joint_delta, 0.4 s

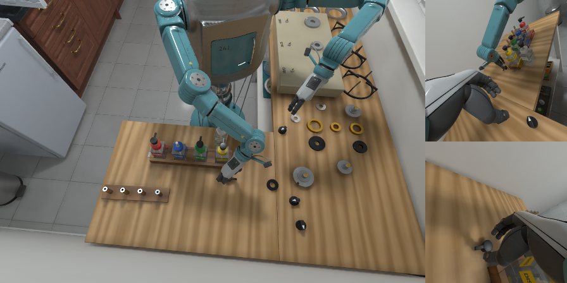R joints 88 3 -112 47 67 -87 124, 614 -168 44, 0 0 -100, 29 -96 0, 41, tips 15 19 124, 24 75 125, 7 75 125. L joints 121 51 -114 116 96 -43 9, 468 142 226, 0 0 -100, -59 81 0, 42, tips 15 -18 125, 24 -75 125, 7 -75 126. Torso joints 315. Base. Camera 820 -313 893, -41 13 -90, 30 95 1

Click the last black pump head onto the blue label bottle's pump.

R472484498461488521494466t500514500i500486500m500489500 L500500500500500500500499i500500500m500500500 B500500500
